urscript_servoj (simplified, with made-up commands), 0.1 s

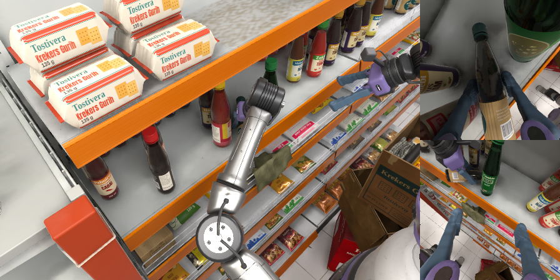R joints 133 59 -76 116 -78 85 -138, 419 -214 1427, 70 31 -64, 40 -92 0, 100. L joints 107 5 -68 69 -104 95 22, 584 -28 1330, 49 -19 -85, -61 -77 -17, 47. Torso joints 316. Camera 138 440 1952, 55 -41 -73, -66 -75 -7
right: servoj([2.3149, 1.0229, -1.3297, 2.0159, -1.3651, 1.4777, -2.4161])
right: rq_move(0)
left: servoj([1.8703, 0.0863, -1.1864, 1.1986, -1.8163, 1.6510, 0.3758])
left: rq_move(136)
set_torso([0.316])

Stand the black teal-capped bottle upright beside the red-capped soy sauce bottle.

left: servoj([1.8707, 0.0851, -1.1863, 1.1974, -1.8164, 1.6509, 0.3759])
left: rq_move(236)
